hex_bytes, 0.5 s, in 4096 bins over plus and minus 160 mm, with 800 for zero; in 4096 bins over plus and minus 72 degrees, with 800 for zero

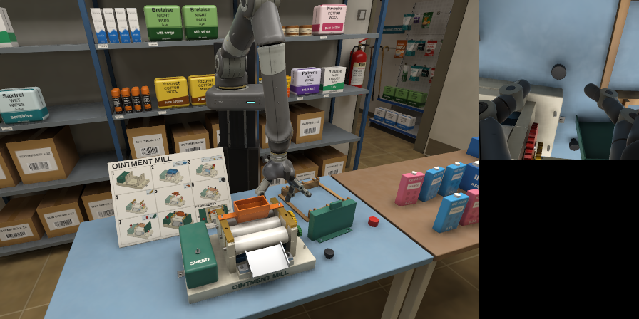R 124 570 833, 0 100 0, 92 0 39, 78, tips 0 -54 176, 30 125 157, 0 47 178, -30 121 160. Base. Camera 664, -1 43 90, 100 3 0

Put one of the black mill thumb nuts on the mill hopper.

8067FAA727FF8037A1C4880090C8028007F38038006F3805800800800800800800
